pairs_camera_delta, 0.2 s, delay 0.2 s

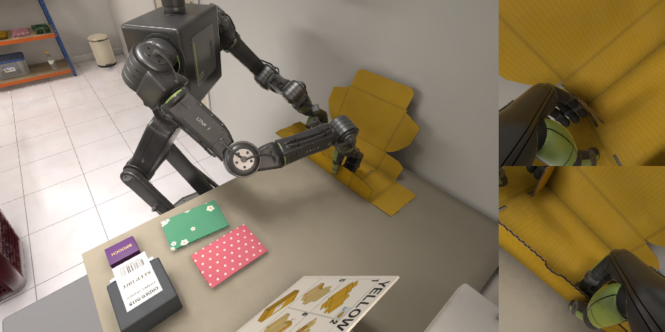R 306 13 912, -9 80 59, 73 -35 59, 0, tips 16 36 124, 23 49 125, 4 48 123, -12 45 121, -28 49 109. L 264 -131 1053, 7 77 64, -88 34 -32, 45, tips 15 -17 124, 21 -77 125, 4 -76 126, -13 -77 121, -28 -79 109. Base. Camera 1460, 0 -74 -67

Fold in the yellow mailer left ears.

R: position x=-2 y=+9 z=+5 rotation rx=+0.1 ry=-0.4 rz=+0.4 thumb thumb_x=+0 thumb_y=+22 thumb_z=-9 index index_x=-2 index_y=-11 index_z=-4 middle middle_x=+0 middle_y=-1 middle_z=+0 ring ring_x=+1 ring_y=-2 ring_z=-1 little little_x=+0 little_y=+1 little_z=+0 | L: position x=+54 y=+13 z=-15 rotation rx=+5.9 ry=-4.3 rz=-7.0 grip=+1 thumb thumb_x=+0 thumb_y=+1 thumb_z=+0 index index_x=+0 index_y=+1 index_z=-1 middle middle_x=+0 middle_y=+0 middle_z=+0 ring ring_x=+0 ring_y=+0 ring_z=+0 | base forward=+0 left=+0 turn_left=+0.0
